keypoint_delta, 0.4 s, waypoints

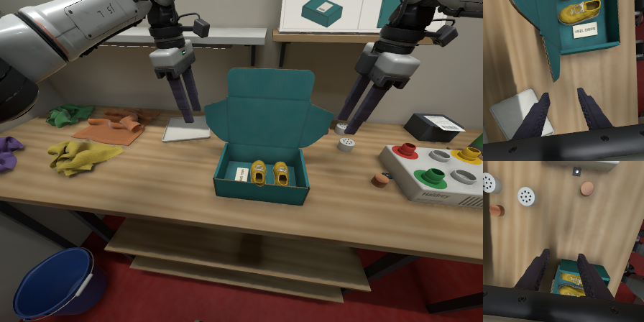R 284 223 403, -6 99 8, -13 7 -99, 56. L -145 224 464, 8 100 6, -13 7 -99, 56. Base. Head 8 42. Camera 1210, 0 67 74, 100 0 0

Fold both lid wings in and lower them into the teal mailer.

R456500509499502495500499495 L545500495500499498502500498 B500500500
